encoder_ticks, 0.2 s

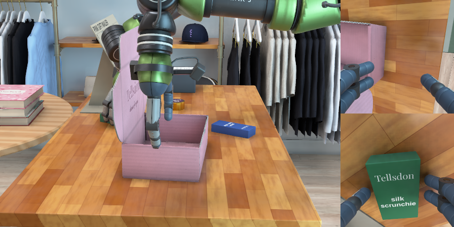R joints -3 29 29 -42 -76 -36, 579 -286 22, 21 -12 -97, 49 87 0, 73, tips 0 -46 145, 12 45 147, -12 44 146. L joints 3 -5 101 -20 -93 -99, 432 227 147, -3 -34 -94, 8 94 -34, 64, tips 0 41 145, 12 -40 147, -12 -40 146. Torso joints 815. Base. Camera 370 1125 422, 4 -96 -27, -100 -5 0
2016,2376,2380,1574,1181,1639,73,0,-46,145,12,45,147,-12,44,146,2078,1993,3193,1824,993,921,64,0,41,145,12,-40,147,-12,-40,146,815,0,0,2048

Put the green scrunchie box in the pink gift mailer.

2016,2381,2367,1573,1188,1645,73,0,-45,145,12,45,147,-12,44,146,2078,1992,3194,1824,993,921,64,0,41,145,12,-40,147,-12,-40,146,815,0,0,2048
